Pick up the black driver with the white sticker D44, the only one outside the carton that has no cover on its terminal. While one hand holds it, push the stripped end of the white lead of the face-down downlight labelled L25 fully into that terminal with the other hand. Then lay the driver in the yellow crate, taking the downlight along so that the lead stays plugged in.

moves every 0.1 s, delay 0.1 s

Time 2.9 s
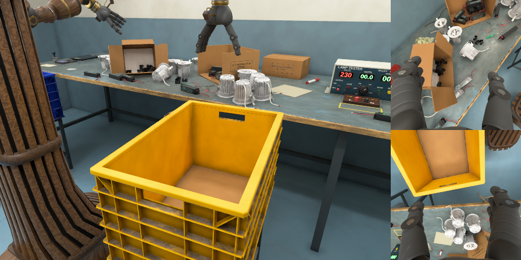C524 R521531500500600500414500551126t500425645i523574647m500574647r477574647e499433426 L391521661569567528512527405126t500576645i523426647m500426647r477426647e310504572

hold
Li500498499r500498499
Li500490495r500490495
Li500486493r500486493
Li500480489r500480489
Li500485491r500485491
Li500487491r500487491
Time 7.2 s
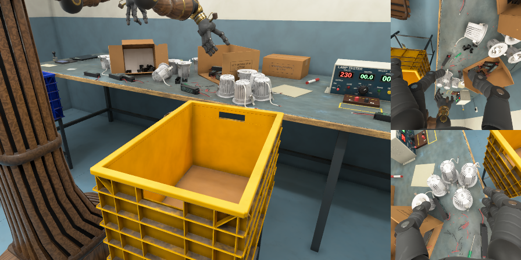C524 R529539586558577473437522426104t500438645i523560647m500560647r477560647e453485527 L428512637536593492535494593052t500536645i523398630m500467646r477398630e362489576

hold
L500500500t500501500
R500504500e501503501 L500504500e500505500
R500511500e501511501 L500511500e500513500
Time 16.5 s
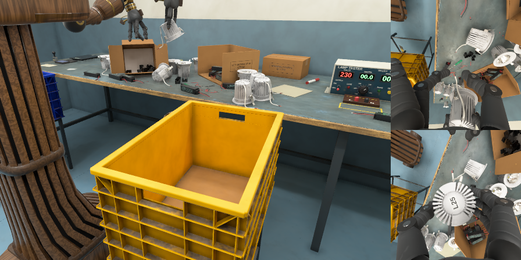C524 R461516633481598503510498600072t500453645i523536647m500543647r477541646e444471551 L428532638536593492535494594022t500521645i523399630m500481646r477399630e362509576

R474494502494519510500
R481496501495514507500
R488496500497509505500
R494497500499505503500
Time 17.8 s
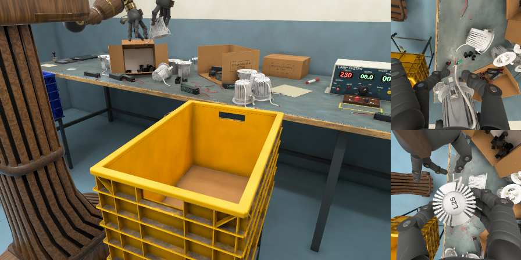C524 R449514634467594502537511592072t500453645i523536647m500543647r477541646e443470551 L427532638536593492535494594022t500521645i523399630m500481646r477399630e362509576

hold
L502502499499500501500t500498499i500499499m500503499r500499499
L504506498499501502500t500494498i500501500m500509497r500501500
L506509498498501503500t500497500i500499499m500504499r500499499
L508511498497501504500t500491497i500501500m500514495r500501500
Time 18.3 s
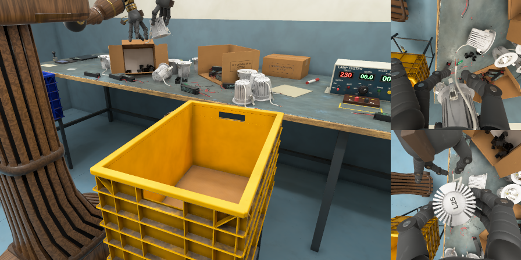C524 R449514634467594502537511592072t500453645i523536647m500543647r477541646e443470551 L429534637534593490536497593015t500518644i523401632m500486645r477401632e363508576

L507509498498501504500t500500501i500496497m500500501r500496497
L504507498499501503500t500493497i500498498m500511496r500498498
L502503499t500502502i500495495m500493503r500495495
Li500496496m500494503r500496496
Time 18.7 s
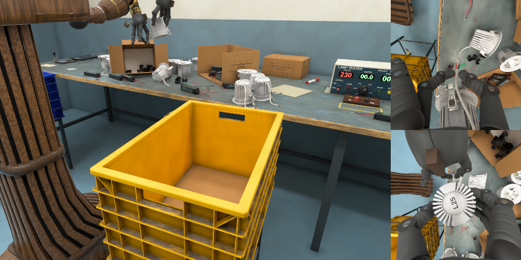C524 R449514634467594502537511592072t500453645i523536647m500543647r477541646e443470551 L431538636529595487537501593003t500514643i523402633m500493643r477402633e366505577

L499499499500500500500t500504503i500497498m500491504r500497498
Lt500499501i500496496m500501502r500496496
Lt500496500i500496496m500504500r500496496
Lt500494500m500506500
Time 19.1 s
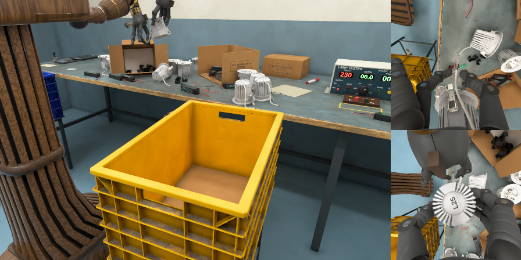C524 R449514634467594502537511592072t500453645i523536647m500543647r477541646e443470551 L431538636529595487537502593012t500516645i523400631m500486647r477400631e366505577

Lt500495500m500506500
Lt500495500m500506500
Lt500495500m500506500
Lt500493497i500500501m500510495r500500501
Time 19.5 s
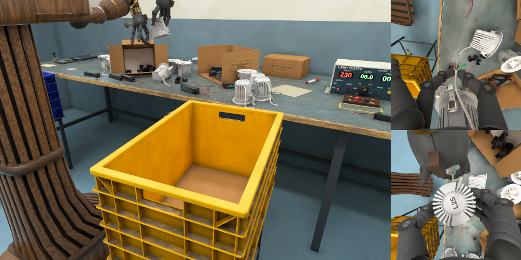C524 R449514634467594502537511592072t500453645i523536647m500543647r477541646e443470551 L431538636529595487537502593002t500511646i523398629m500492648r477398629e366505577

Lt500481490i500503503m500528483r500503503
Lt500470482i500506505m500542469r500506505
Lt500469480i500506505m500545465r500506505
Li500506505m500544465r500506505
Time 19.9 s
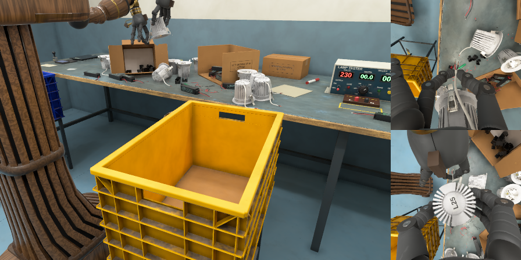C524 R449514634467594502537511592072t500453645i523536647m500543647r477541646e443470551 L431538636529595487537501593000t500506643i523401632m500499644r477401632e365505577

Lt500480487i500506505m500532475r500506505
Lt500483491i500507505m500542467r500507505
Lt500483490i500507505m500543466r500507505
Li500506504m500544465r500506504
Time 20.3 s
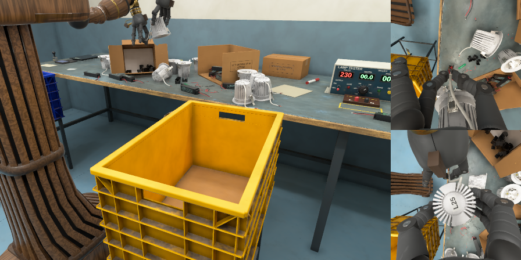C524 R449514634467594502537511592072t500453645i523536647m500543647r477541646e443470551 L431538636529595487537502593000t500499639i523407637m500493648r477407637e365505577

Lt500482489i500506504m500544464r500506504
Li500504502r500504502
Lt500490494i500498499m500535475r500498499
Lt500505502i500491494m500512491r500491494
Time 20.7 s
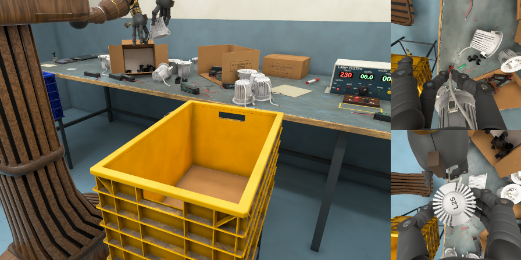C524 R449514634467594502537511592072t500453645i523536647m500543647r477541646e443470551 L431538636529595487537501593000t500499639i523415642m500493648r477415642e365505577

Lt500516506i500486489m500494498r500486489
Lt500517505m500492498
Lt500515505i500492493m500492498r500492493
Lm500493499
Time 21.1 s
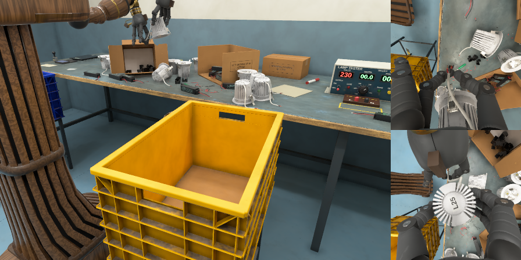C524 R449514634467594502537511592072t500453645i523536647m500543647r477541646e443470551 L431538636529595487537501593006t500511643i523405636m500487646r477405636e366505577

Li500494495m500498500r500494495
Li500494495r500494495
Li500494495m500502501r500494495
hold
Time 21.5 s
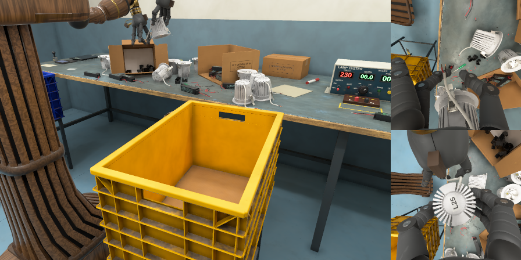C524 R449514634467594502537511592072t500453645i523536647m500543647r477541646e443470551 L431538636529595487537501593015t500516645i523402633m500483646r477402633e366505577

hold
hold
hold
L500503499
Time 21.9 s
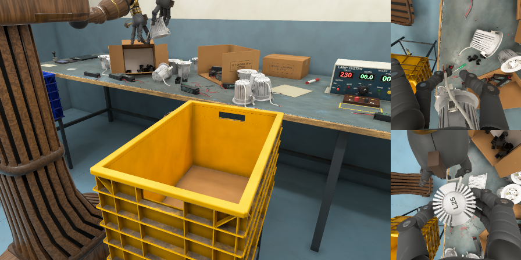C524 R449514634467594502537511592072t500453645i523536647m500543647r477541646e443470551 L431538636529595487537501593014t500516645i523398629m500485647r477398629e366505577

L500506498
L499508498
L499507498
L499504499
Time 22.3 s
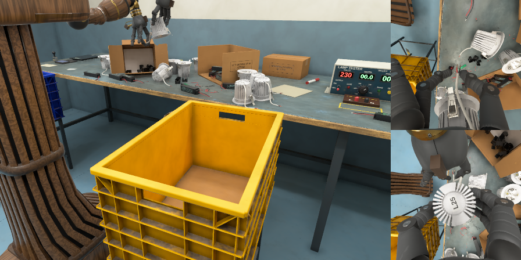C524 R449514634467594502537511592072t500453645i523536647m500543647r477541646e443470551 L431541636529595487537502593013t500516645i523398629m500485647r477398629e365506576

hold
hold
hold
L500495500500500501500
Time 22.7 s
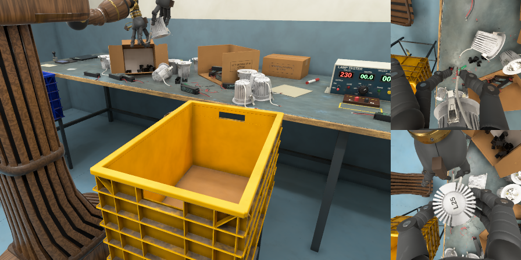C524 R449514634467594502537511592072t500453645i523536647m500543647r477541646e443470551 L431541636529595487537501593013t500516645i523398629m500485647r477398629e365506576

L499491501
L499489501500501501500
L499490501500501502500
L500494500
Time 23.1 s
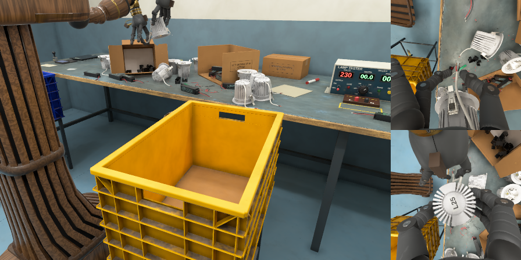C524 R449514634467594502537511592072t500453645i523536647m500543647r477541646e443470551 L431538637527595486538502592013t500516645i523398629m500485647r477398629e366504577

hold
hold
Lt500496500m500505500
hold
Lt500496500m500505500
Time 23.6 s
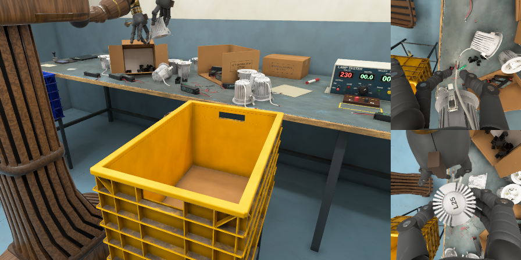C524 R449514634467594502537511592072t500453645i523536647m500543647r477541646e443470551 L431537636526595486538503592010t500515645i523398629m500487647r477398629e366504577

Lt500496500m500505500
Lt500496500m500505500
Lt500496500m500505500
Lt500495498m500509496
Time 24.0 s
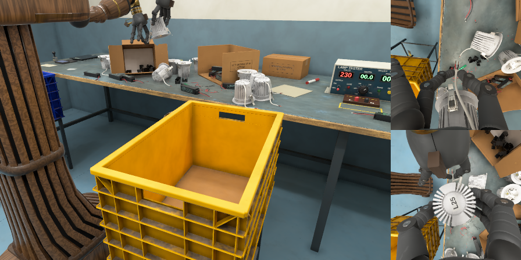C524 R449514634467594502537511592072t500453645i523536647m500543647r477541646e443470551 L431537636527595486538503592003t500512645i523398629m500491647r477398629e366504577

Lt500483492i500503502m500527485r500503502
Lt500472483i500506505m500540470r500506505
Lt500469481i500506505m500543466r500506505
Lt500470481i500506505r500506505
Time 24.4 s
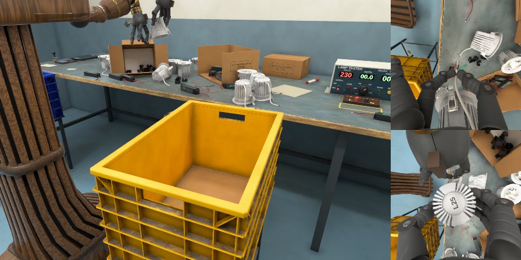C524 R449514634467594502537511592072t500453645i523536647m500543647r477541646e443470551 L431537636527595486538503592000t500509644i523401633m500494646r477401633e366504577

Li500506505r500506505
Li500507505r500507505
Li500507505r500507505
hold
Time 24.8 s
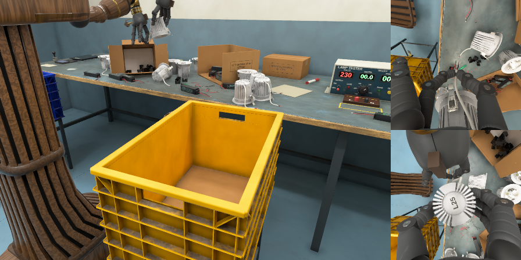C524 R449514634467594502537511592072t500453645i523536647m500543647r477541646e443470551 L431537636527595486538503592000t500509644i523409638m500494646r477409638e366504577

R501502498501500501500 L500498498499500499500
R502507496502500503500 L500496496499500497500
R504515491504500506500 L501494495499499496500
R506524485507500510500 L502492493499498494500
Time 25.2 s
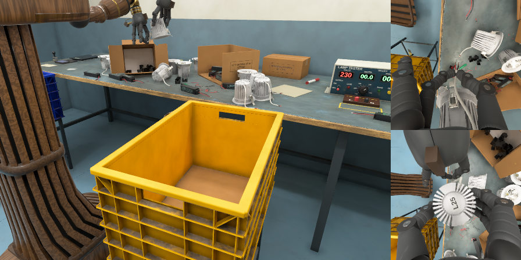C524 R450516633464593505537510592072t500453645i523536647m500543647r477541646e444477549 L431537636529595485538503592000t500509644i523412641m500494646r477412641e366505576

R507532481509501512500 L502491491499498493500
R506535482510501514500 L502491492499499493500
R504536485510500514500 L501491493498499494500
R502537487510500514500 L501491493498498494500
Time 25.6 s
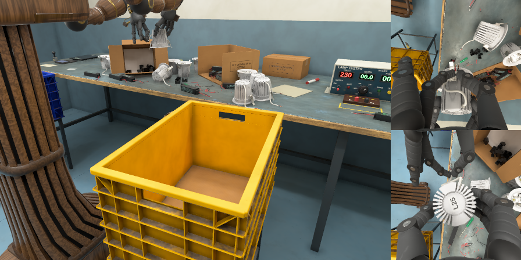C524 R453531626447583518537503593072t500453645i523536647m500543647r477540646e448496537 L432533632539591485536500593000t500509644i523412641m500494646r477412641e363509574

R498537488511501514500 L502492493498498493500
R494536489510501514500 L502491492498498493500
R490534491510500514500 L502491491499499493500
R488533494510500513500 L502492490499499493500
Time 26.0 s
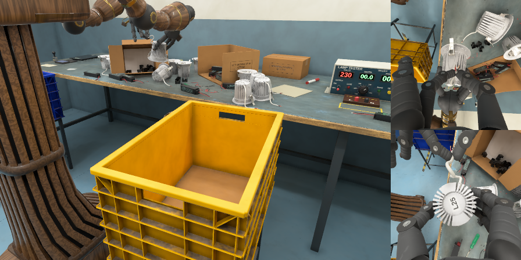C524 R451547622431565530537496593072t500454645i523536647m500543647r477541646e450506528 L433529629548586484533500594000t500509644i523412641m500494646r477412641e361512572

R487533495509501512500 L502492492498498493500
R486532496509501512500 L502492493498498493500
R487527498508500510500 L502492493499499494500
R490519499506500507500 L501493493499499495500
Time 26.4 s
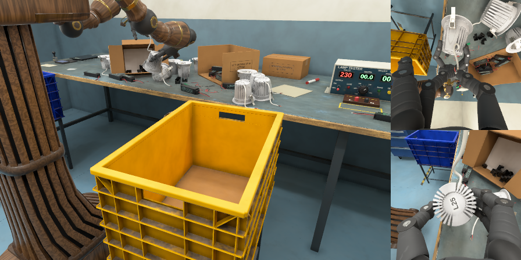C524 R445561620420546539539491591071t500455644i523536647m500543647r477538646e452506527 L434526625557581483531498595000t500509644i523412641m500494646r477412641e359515569

R495510499t500526496i500482496m500484497r500491499 L501495495499499496500
R498504498501500501500
R499501499
hold
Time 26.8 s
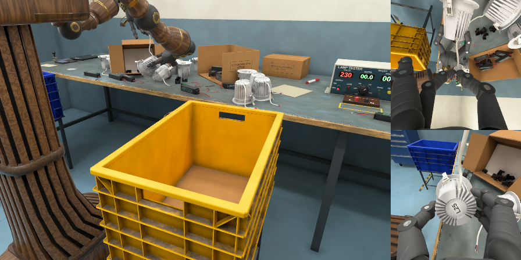C524 R443565620418540541540489591070t500455644i523536646m500542646r477536646e453504528 L435525624560578483530498595000t500506643i523412641m500499644r477412641e358516568

Lt500476484m500537469
Li500499500m500539468
hold
hold
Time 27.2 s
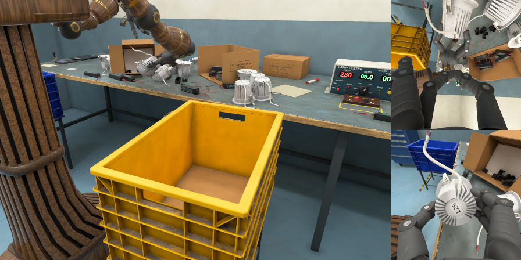C524 R443565620418540541540489591069t500455644i523536646m500542646r477536646e453504528 L435525624560578483530498595000t500505642i523412640m500496646r477412641e358516568

Lm500540467
Lt500476484
Lm500541466
Lt500480488i500501501m500536473r500503501
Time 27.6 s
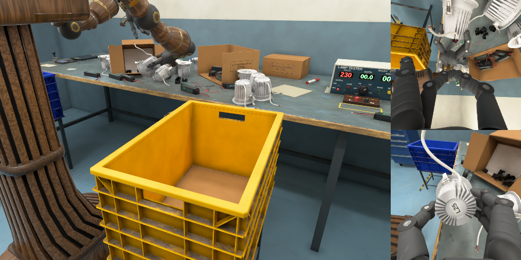C524 R443565620418540541540489591069t500455644i523536646m500542646r477536646e453504528 L435525624560578483530498595000t500505642i523413641m500495647r477412641e358516568

Lt500486492i500504502m500529481r500505503
L498500500t500489493m500525484
L494502500500501500500t500497496i500496497m500514490r500496497
L490503500501502500500t500506500i500486490m500498498r500490494
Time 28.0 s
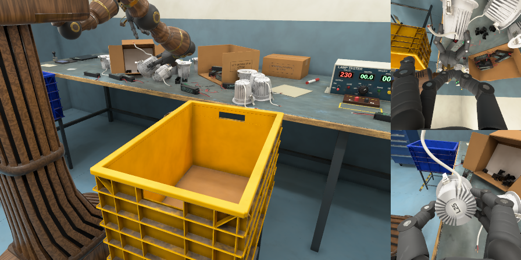C524 R443565620418540541540489591069t500455644i523536646m500542646r477536646e453504529 L435525624560578483530498595000t500506642i523417643m500495647r477416643e357516568

L488503500501502500500t500518502i500482486m500483501r500484488
L490502500501502500500t500517502i500486489m500482502r500486489
L496501500t500513502m500486502r500490492
Lt500506501m500495501
